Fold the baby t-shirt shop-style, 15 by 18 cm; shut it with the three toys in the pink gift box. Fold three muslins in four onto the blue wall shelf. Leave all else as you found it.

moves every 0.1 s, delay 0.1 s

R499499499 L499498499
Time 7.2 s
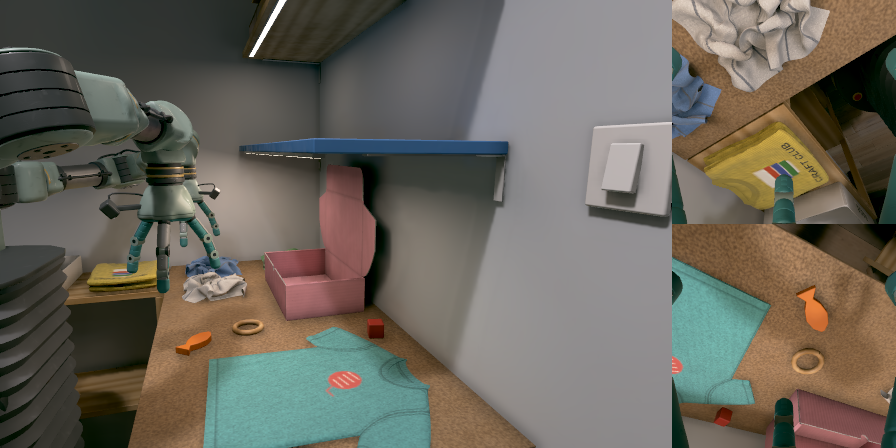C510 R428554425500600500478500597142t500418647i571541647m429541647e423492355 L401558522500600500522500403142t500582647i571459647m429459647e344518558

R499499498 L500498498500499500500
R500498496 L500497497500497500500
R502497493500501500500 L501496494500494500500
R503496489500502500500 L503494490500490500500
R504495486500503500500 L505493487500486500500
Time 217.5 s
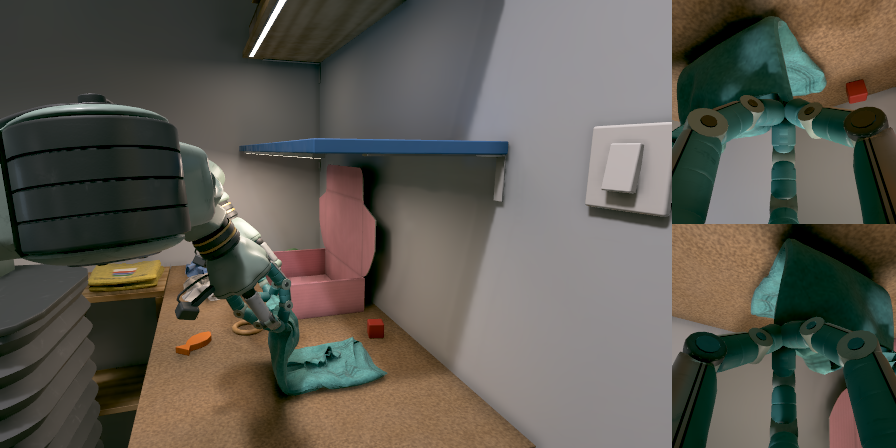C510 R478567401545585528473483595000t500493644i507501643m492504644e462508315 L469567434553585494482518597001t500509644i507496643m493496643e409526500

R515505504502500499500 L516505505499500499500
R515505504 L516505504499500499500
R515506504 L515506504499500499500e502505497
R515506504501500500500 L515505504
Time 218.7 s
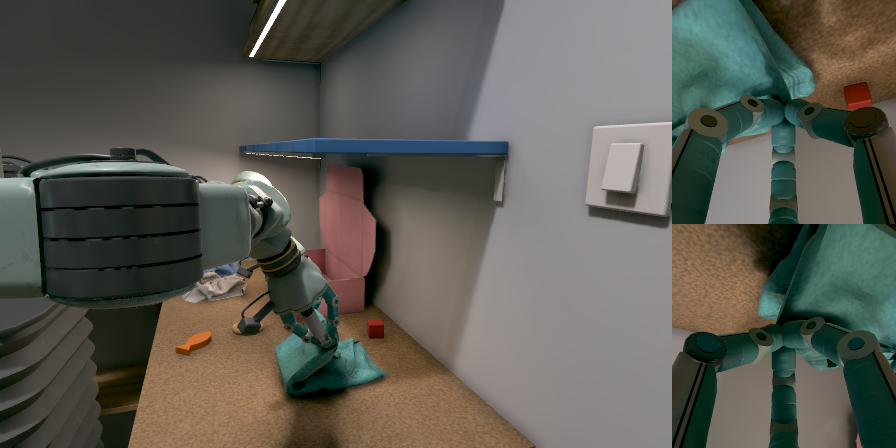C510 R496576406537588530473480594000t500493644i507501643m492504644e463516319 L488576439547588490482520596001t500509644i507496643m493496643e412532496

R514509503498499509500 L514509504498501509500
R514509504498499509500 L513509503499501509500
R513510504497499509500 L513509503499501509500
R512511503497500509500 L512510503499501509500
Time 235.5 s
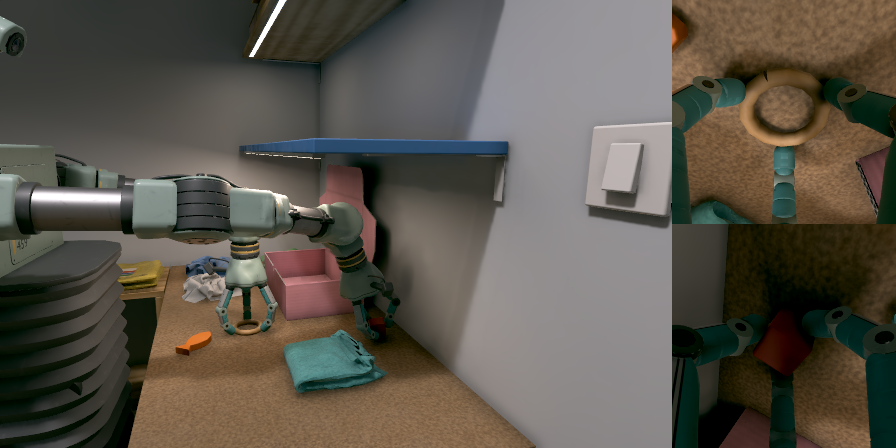C510 R521593458535593515406535498031t500478645i522511646m479511646e448524403 L452595464500600500478500598062t500540646i534481646m466481646e416533525

hold
Ri488497496 Lt500495499i493504498m506503499
Lt500497499i495503499m504502500
Rm512497495
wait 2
Ri488497495 Lm505502499
hold
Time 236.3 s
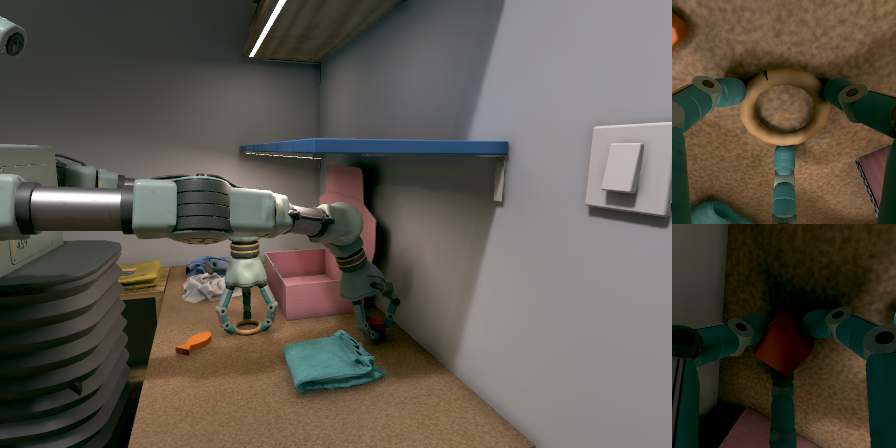C510 R521593458535593515406535498031t500479645i522511645m479511646e448524403 L452594464500600500478500598062t500540646i534481646m466481646e416533525

Ri487498495
R497498498m513497495
hold
hold
hold
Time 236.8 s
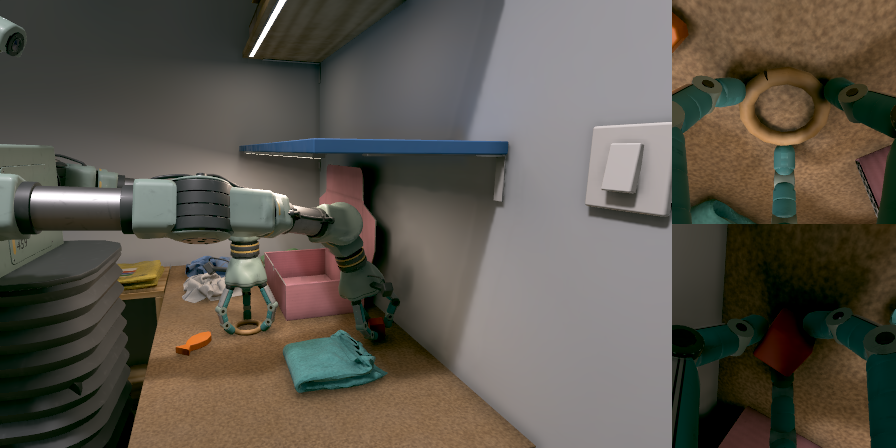C510 R521593457535593515406535498031t500479645i522512645m479511646e448524402 L452594464500600500478500598062t500540646i534481646m466481646e416533525

Rt500503499
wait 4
R497497499500500499500 L499498499
R496496499 L499497499
R495493498500500498500m514498495 L499494500
R494492498501500497500 L499492500i496503499
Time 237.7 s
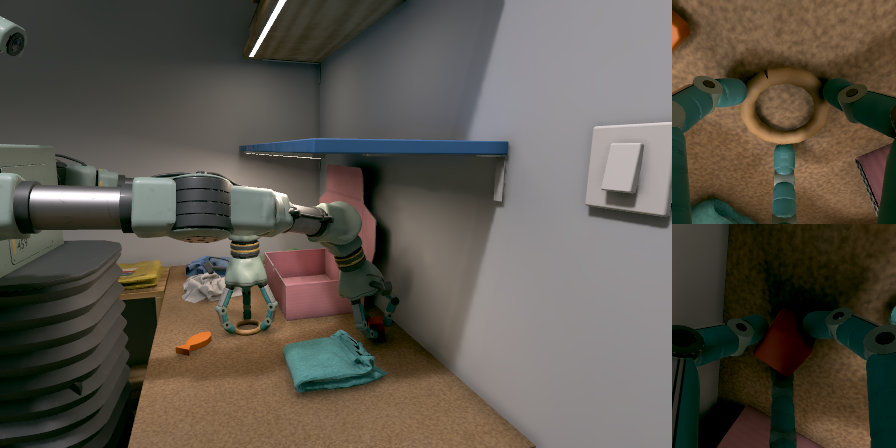C510 R521592457535592515407536498031t500479645i522512645m479511646e448523402 L452594464500600500478500598060t500539646i533481646m467481646e416533525

R494491498501500496500t500502499 L499490500t500495499i494504499m506502499
R494490498501500497500 L499490499t500495500i494503499m505503499
R494490498501500497500m513497495 L499490499t500494500i494503499m506504499
R494492498 L499492500t500500502i502498502m498499502
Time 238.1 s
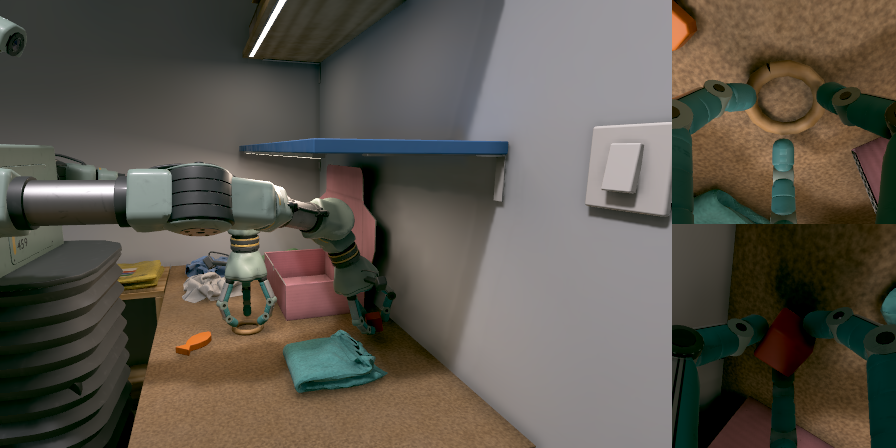C510 R519589457539590516408540498031t500479645i522512645m479512646e450519397 L452591464500600500478500598047t500534645i526485645m474484645e416531525

R496495498500500498500 L499494500
Ri486498495 L499497500t500502501m496498502
hold
hold
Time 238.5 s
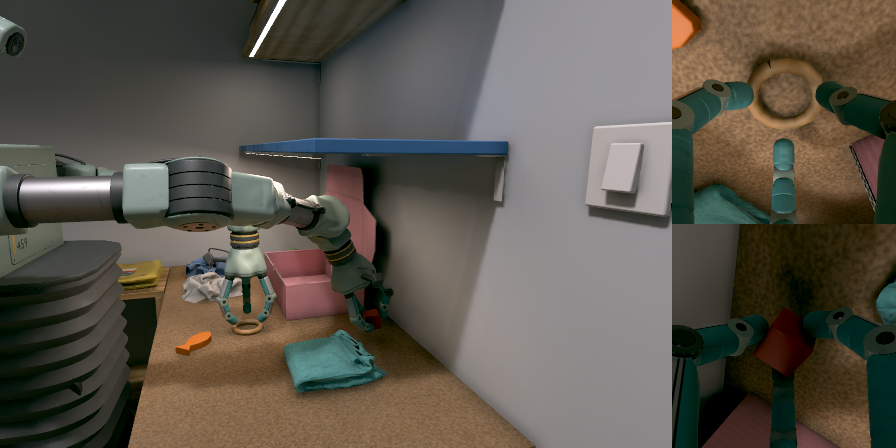C510 R519588457541590516409542498031t500479645i522512645m479511646e450517394 L452589464500600500478500598051t500534647i529483647m471483647e416530525

Ri487498495m513498495 Lt500501500i501499500m499499500
Lt500510503i509495503m491495503
Lt500523504i518489503m477487504
Ri486498495m514497495 Lt500539501i533481501m469483501
Lt500537498i533481498m470483498
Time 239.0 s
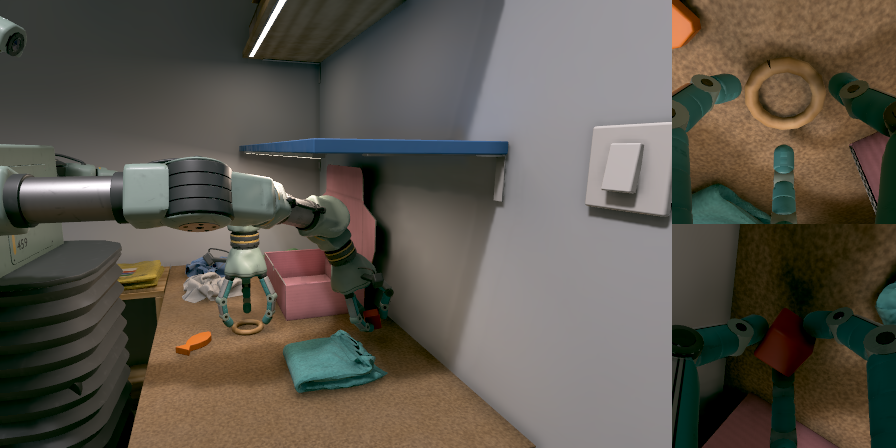C510 R519588457541590516409542498031t500479645i522512645m479512646e450517394 L452589464500600500478500598082t500550650i541476650m457475651e416530525

Lt500524496i522488497
Rm513498495 Lt500510497i512493497m487492497
Rt500501499 Lt500504498i505497498
hold
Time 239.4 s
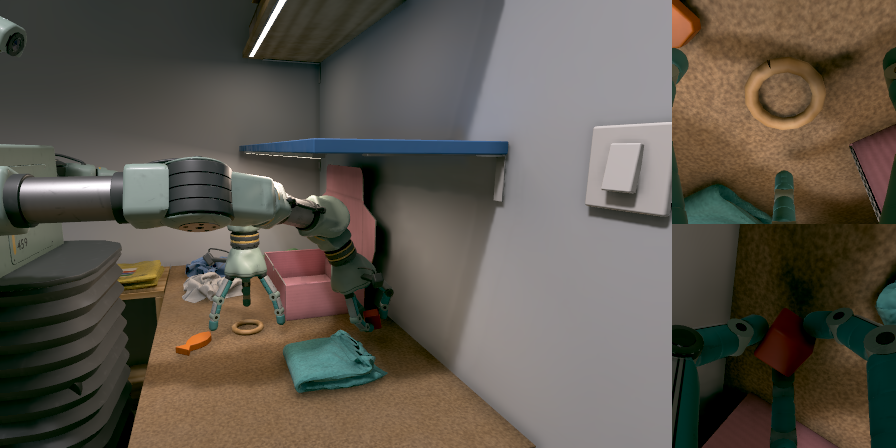C510 R519588457541590516409542498031t500479645i522512645m479512646e450517394 L452589464500600500478500598142t500581647i569460648m431460648e416530525

Rt500501500m514498495
R498498499 Lt500499500
hold
R497497499 L499498499500501500500t500498501i499501501m501501501
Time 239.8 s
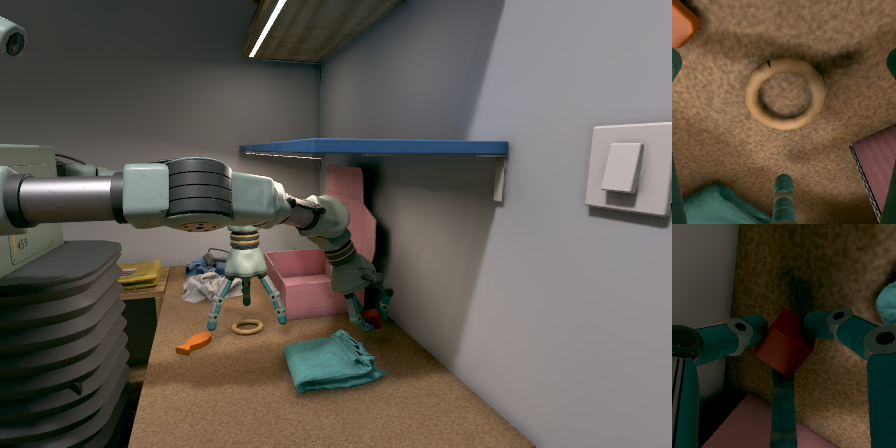C510 R519588457541590516409542498031t500478645i522512645m479512646e450517394 L452589464500600500478500598142t500582646i571459647m429459647e416530525

R496497498 L499498499500502500500t500494502i494504502m506504502
R495496498501501499500 L498499499500502500500t500496500i496503500m504502500
R494496497 L498499498500503500500
R494496497501501499500 L498499498500503500500t500498499i499500498m501500498
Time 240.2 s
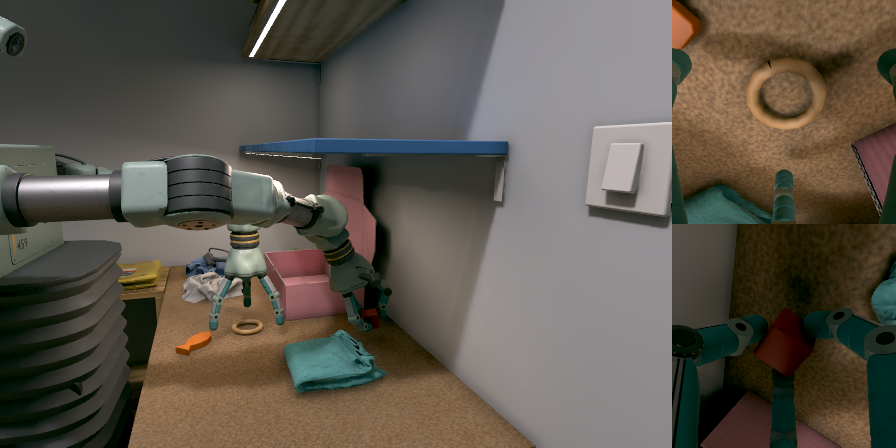C510 R518587456542589517410543499031t500478645i522512645m479512646e450516393 L452589464500600500480500598137t500577647i566462648m434462648e416529525

R494496497 L499499498500503500500t500497500i498501499m502501499
R494496498501501499500 L499499498500503500500t500499501i498501501m502501501
R493495498i486499495 L498499498500504500500t500501500i499500500m500500499
R493495498 L498499498500504500500t500497500i496502500m503502500
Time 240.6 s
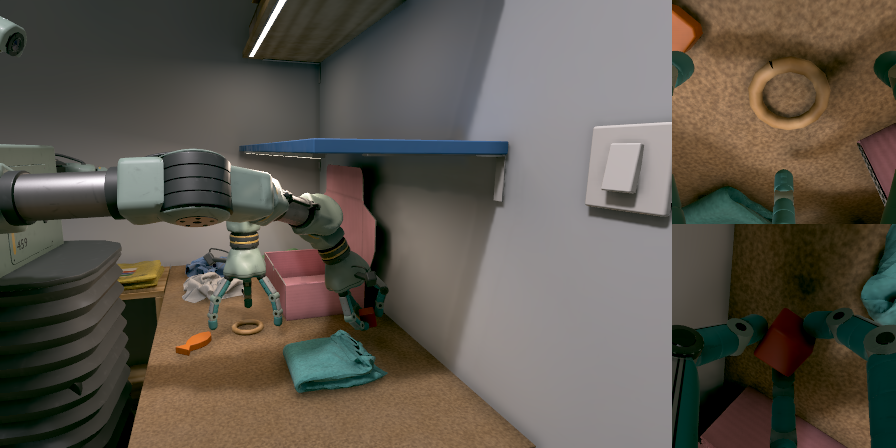C510 R516587456543589517410544500031t500478645i522512645m479512646e451515390 L452589463500600500484500599134t500575647i565463647m435462647e416529524

R494495498501501500500 L498499498500503500500t500496499i497502499
R494496498501501499500 L499498498500503500500i497502500m504502500
R494496498 L499498498500503500500t500497500i496502500m504502500
R493496497 L499499498500504499500t500492500i496502500
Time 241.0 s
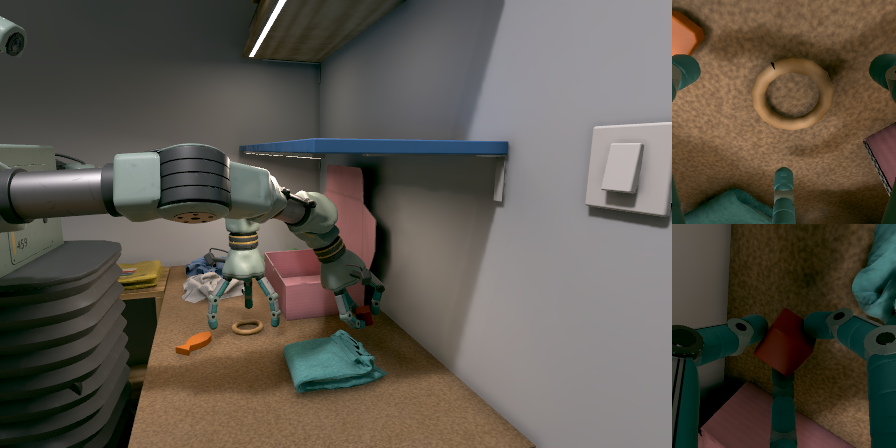C510 R514585455544588518410544502031t500478645i522512645m479512646e451513388 L451589463500600500489500599125t500571647i561465647m439465647e416529524

R494495497500501499500 L498499498500504499500t500497500i496502500m503502500
R494496497501501499500 L498499498500503500500t500493500i496502500m503502500
R494496498 L498499498500503500500t500499500i496502500m504502500
R494496498501501500500 L499499498500503500500t500493500i496502500m504502500
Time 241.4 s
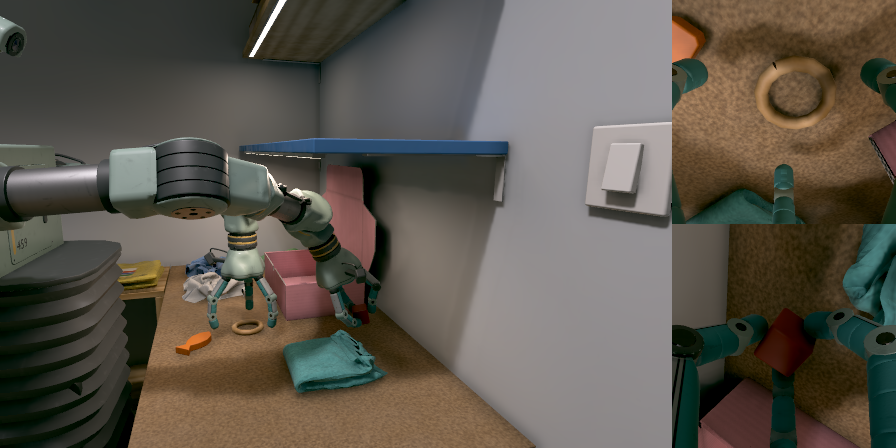C510 R512584454545587518411545503031t500478645i522512645m479512646e451511385 L451590462500600500494500600113t500564647i555468647m443467647e417529524

R494495498 L499499498500504500500t500499500i496503500m504502500
R493496498501501499500t500501500 L499499498500504500500t500493500i496503500m504502500
R493496498 L498499498500503500500t500499500i496503500m504502500
R494496498501501499500 L498499498500503500500t500493500i496502500m504502500
